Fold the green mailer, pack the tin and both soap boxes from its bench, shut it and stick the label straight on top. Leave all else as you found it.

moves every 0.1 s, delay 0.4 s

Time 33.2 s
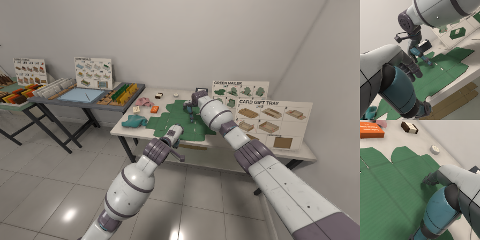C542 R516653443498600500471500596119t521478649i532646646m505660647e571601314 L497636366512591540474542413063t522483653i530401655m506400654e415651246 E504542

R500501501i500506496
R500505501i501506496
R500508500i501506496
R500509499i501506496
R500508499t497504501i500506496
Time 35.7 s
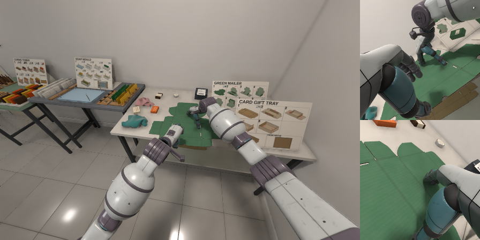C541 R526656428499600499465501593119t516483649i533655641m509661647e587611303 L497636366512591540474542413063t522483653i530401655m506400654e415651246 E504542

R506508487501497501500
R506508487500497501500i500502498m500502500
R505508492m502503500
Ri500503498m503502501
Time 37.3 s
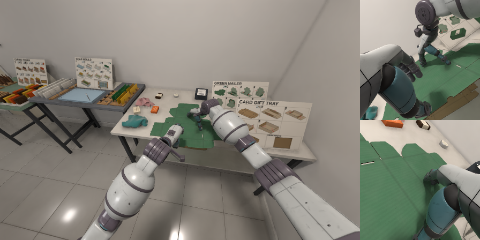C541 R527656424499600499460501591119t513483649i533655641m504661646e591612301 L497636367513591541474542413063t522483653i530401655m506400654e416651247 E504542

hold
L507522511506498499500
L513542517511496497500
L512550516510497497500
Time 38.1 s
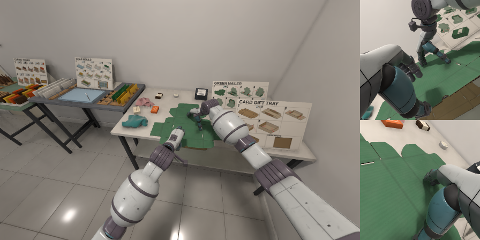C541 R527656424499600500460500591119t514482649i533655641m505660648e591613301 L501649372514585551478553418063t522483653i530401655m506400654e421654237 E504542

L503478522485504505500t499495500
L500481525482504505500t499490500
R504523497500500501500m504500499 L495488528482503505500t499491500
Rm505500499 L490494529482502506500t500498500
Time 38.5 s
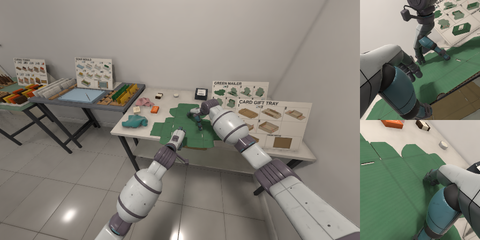C541 R527656424499600500460500591119t514483649i533655641m504660648e591613301 L502651379513588546477548415071t522492653i530401655m506400654e422653247 E504542

R504523497m507500499 L486496531482501506500
L486499535483502506500t500501500
Rm505497502 L488502538486502505500
Rm503495504 L492509539491497503500
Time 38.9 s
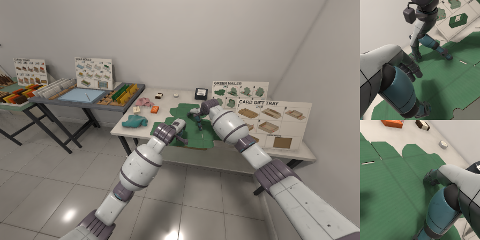C541 R528656424500600499460501592119t514483649i533655641m505661646e591612301 L500645388507597522470523407061t521482653i530401655m506400654e421644272 E504542

L497514536495493501500
L500511522499494500500
L500505509
hold
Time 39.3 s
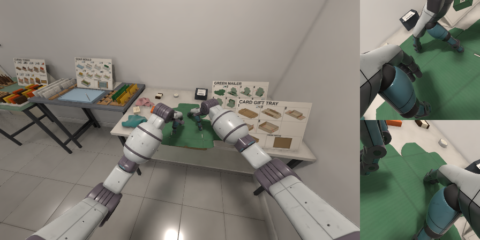C541 R528656424500600499461501592119t514483649i533655641m508662646e591612301 L494645402500600501469501405062t521483653i530401655m506400654e425634290 E504542

hold
hold
hold
L501503504
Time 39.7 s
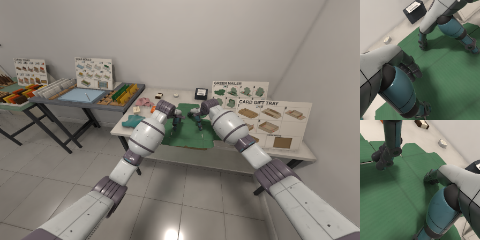C541 R528656424500600499461501592119t514483649i533655641m508662647e591612301 L493648407500600500474500403062t521483653i530401655m506400654e428633293 E504542

L501504505
L501504504
hold
hold
L497497491499493500500
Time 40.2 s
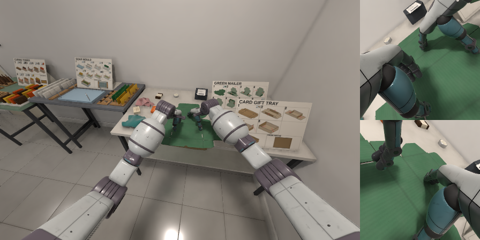C541 R528656424500600499461501592119t514483649i533655641m508662647e591613301 L494648408500600501474501403062t521483653i530401655m506400654e428633293 E504542

L493492480499485500500
L490494473500482500500
L487499472500482500500
L480507473499482501500
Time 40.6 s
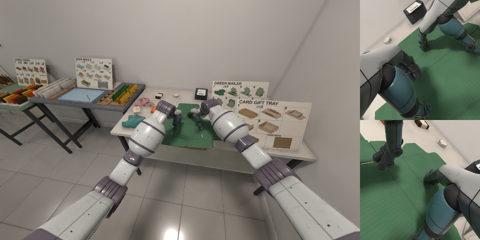C541 R528656424500600499461501592119t514482649i533655641m508661647e591613301 L493648407500600501476501403062t521483653i530401655m506400654e428634292 E504542

L473511476498483501500
L466505484498485501500e487507483
L464492492499488501500
L476473498499493501500
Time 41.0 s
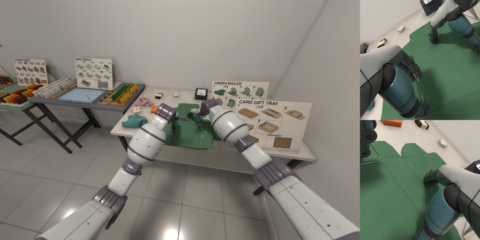C541 R528656424500600499461501592119t514482649i533655641m508662647e591612301 L488645395501600501502501400062t521483653i530401655m506400654e429641282 E504542

L488463500
L489475501499498501500
L484500501499497501500
L488527502499497500500
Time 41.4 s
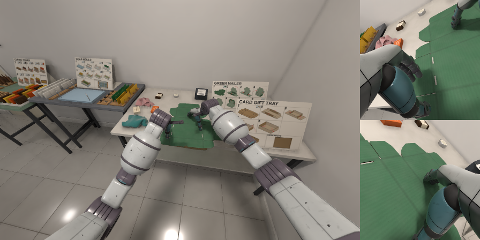C541 R528656424500600499461501592119t514482649i533655641m508661647e591613301 L474643388501600501522501402062t521483653i530401655m506400654e424642278 E504542

L495541504e494508482
L500532503
hold
hold
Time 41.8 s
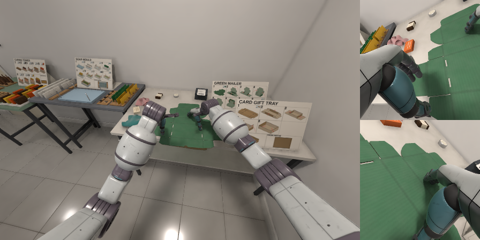C541 R528656424500600499461501592119t514482649i533655641m508662647e590613301 L468636387500600501526501403062t521483653i530401655m506400654e422642278 E504542

hold
hold
hold
L510500495505506501500
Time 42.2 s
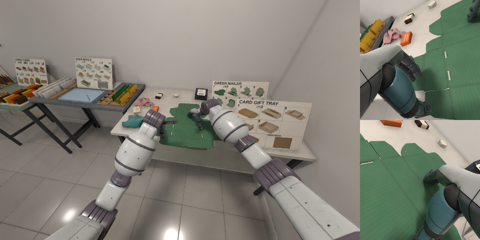C541 R528656424500600499461501592119t514482649i533655641m508661647e591612301 L468646388500600500526500404062t521483653i530401655m506400654e421643274 E504542

L520499487511511501500
L524498483513513501500
L524497483513514501500
L524498484513514501500
L524500484513514501500
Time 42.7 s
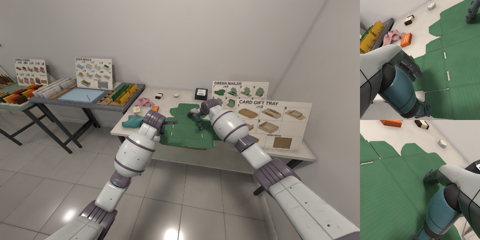C541 R528656424500600499461501592119t514482649i533655641m508661647e591613300 L471646386499600506521506402062t521483653i530401655m506400654e419645269 E504542

L526504485514513500500e482503474
L527509487514513498500e484503473
L529515489514513497500e489505472
L530519491514512497500e494505472
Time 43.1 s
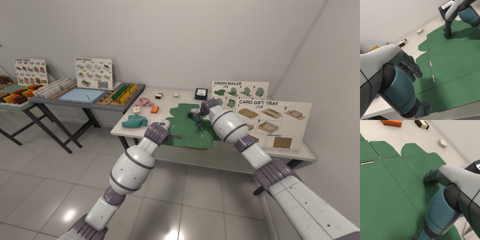C541 R528656424500600499461501592119t514482649i533655641m508661647e591613301 L481644379500597526500526403062t521483653i530401655m506400654e413647259 E504542

L526526494512509497500e499505473
L519531499509506497500
L511526506505503498500
L505516512502501499500
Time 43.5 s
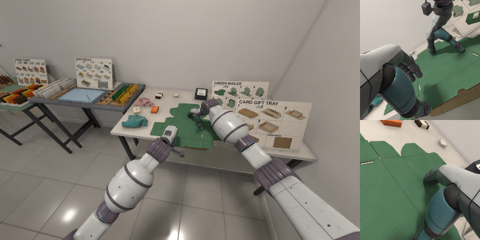C541 R528656424500600499461501592119t514482649i533655641m508662647e591612301 L493647373508589545483545413062t521483653i530401655m506400654e408649247 E504542

L503507516
L502502517
L501501512500500500500
hold
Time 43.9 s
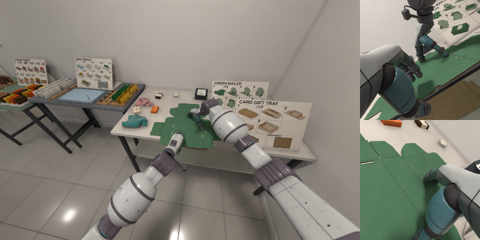C541 R528656424500600499461501592119t514483649i533655641m508662647e591613301 L500656374514583554478556420062t521483653i530401655m506400654e410651242 E504542

hold
hold
L502491507496501501500
L503480513492501502500
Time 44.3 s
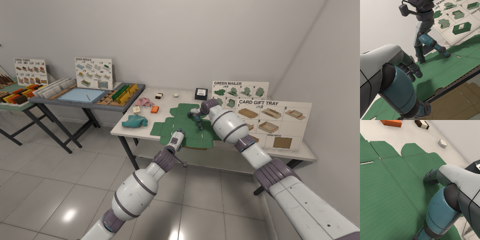C541 R528656424500600499461501592119t514482649i533655641m508661647e591613301 L501657378515583554478556420063t521484653i530401655m506400654e411650245 E504542

L503477518487503504500
L503481521484505505500t500494500
L499485524483504505500t500491500
L495491526482502506500t499489500
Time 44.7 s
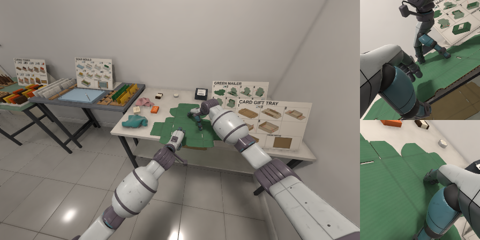C541 R528656424500600499461501592119t514483649i533655641m508662647e591613301 L501653380514586550477551417068t521488653i530401655m506400654e411649251 E504542

R503524497 L491495528482501506500t498488500
L489496530483501506500t498490499
L487498534484502506500t497491499
L488502539486502505500t496492499e508472543
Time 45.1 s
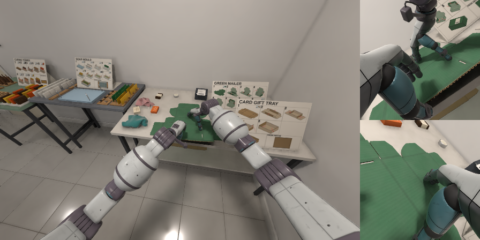C541 R528656424500600499461501592119t514483649i533655641m508662647e590612301 L500646387509596527470528409066t523487653i530401655m506400654e410640274 E504542

L491508541490498503500t495493499
L495513538495493501500
L498512524499494501500t495494499
hold
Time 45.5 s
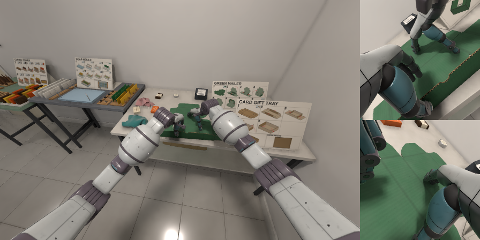C541 R528656424500600499461501592119t514482649i533655641m508662647e590613301 L495646399501600504467505406062t524482653i530401655m506400654e413629293 E504542

L499504505
R502524497 Lt496491500
L499503503501499500500
L495498493500492500500
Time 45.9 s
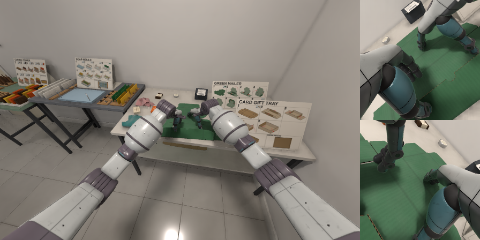C541 R528656424500600499461501592119t514483649i533655641m508662646e590613301 L494648408500600499474499403064t522485653i530401655m506400654e418626299 E504542

L490494481500485500500t496491499
L487497472500482500500
L483503470500481500500
L474509473500481501500t500501500
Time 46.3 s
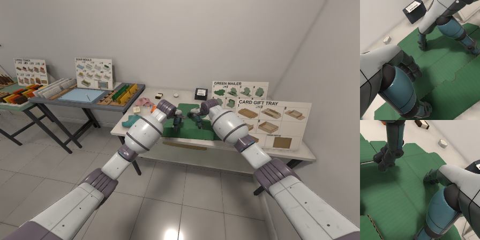C541 R528656424500600499461501592119t514482649i533655641m508661647e590613301 L493647406500600500479500402061t520481653i530401655m506400654e418627297 E504542

L464512477499482501500t501502500
L455507484499485501500t502505501e477506479
L453499491499488501500t503505501e475500486
L469498497499493501500t502504500
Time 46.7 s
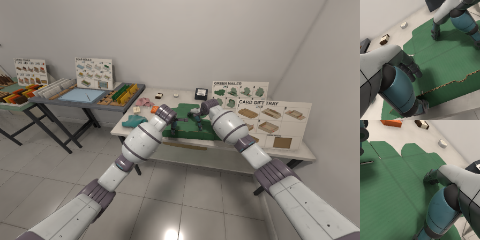C541 R528656424500600499461501592119t514482649i533655641m508661647e590613301 L485647394501600501507501400056t518477653i530401655m506400654e416634287 E504542

hold
L500502502499499501500
hold
L500503504
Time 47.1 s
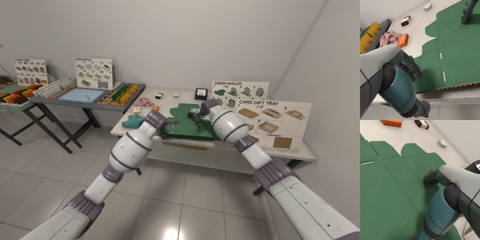C541 R528656424500600499461501592119t514482649i533655641m508661647e591613301 L468647388501600501525501403061t521482653i530401655m506400654e408636279 E504542

L501509515
L504513527
L507506533500501500500
L510496533500503500500
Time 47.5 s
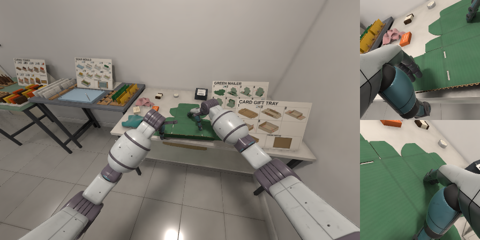C541 R528656424500600499461501592119t514482649i533655641m508661647e590613301 L468647388500600500526500403062t521483653i530401655m506400654e407636280 E504542

L517492528500508500500
L525493523500512500500
L530496516500514500500t502499501e507490516
L532498510501516500500t503499501
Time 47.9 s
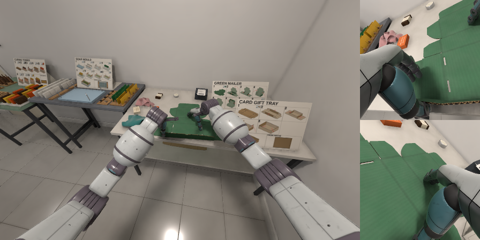C541 R528656424500600499461501592119t514482649i533655641m508661647e591613301 L470648400500600500524500403063t520484653i530401655m506400654e413633287 E504542

L532500503501516500500
L532503497500516499500
L530506491500517499500t503500500
L526508489500515500500
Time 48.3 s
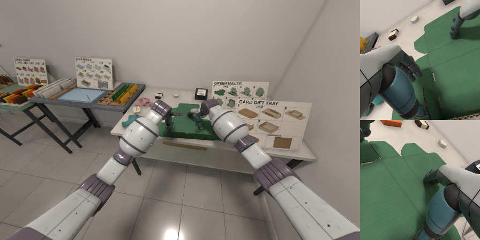C541 R528656424500600499461501592119t514482649i533655641m508661647e591613301 L482645407499600500502500400063t520484653i530401655m506400654e416629295 E504542

L515506493499509500500
L505504499499503499500
hold
L500503502
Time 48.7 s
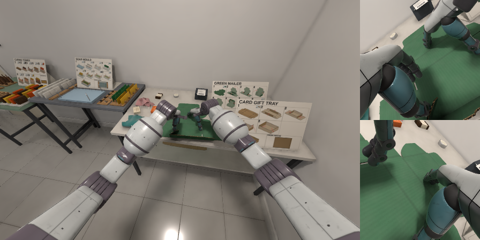C541 R528656424500600499461501592119t514482649i533655641m508661647e591613301 L495646403499600501478501402062t522483654i530401655m506400654e418629296 E504542

L499502503
L488496510500495500500t500501500
L473489518500490500500
L467479515499490500500t499502499
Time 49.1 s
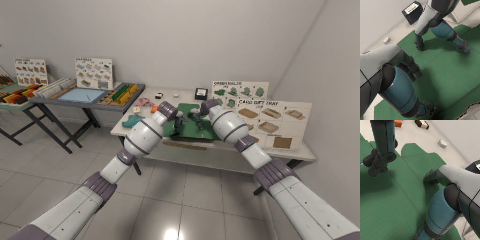C541 R528656424500600499461501592119t514482649i533655641m508661647e591613301 L496647402500600500475500403062t523482654i530401655m506400654e418629295 E504542

L468471508499491500500t499501500
L471472515498490500500t499500500e492486514
L472479530495487500500e502480524
L472490541493485501500e510477527
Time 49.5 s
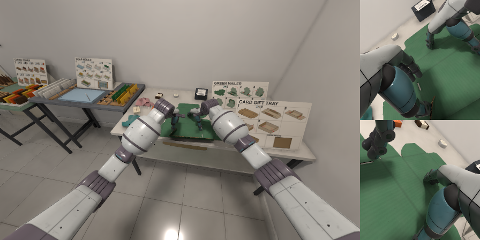C541 R528656424500600499461501592119t514482649i533655641m508661647e591613301 L486641406500600500486500401063t523483653i530401655m506400654e415627297 E504542

L472501543493484501500
L479521532495488500500
L488540519498494500500
L495553510500497501500
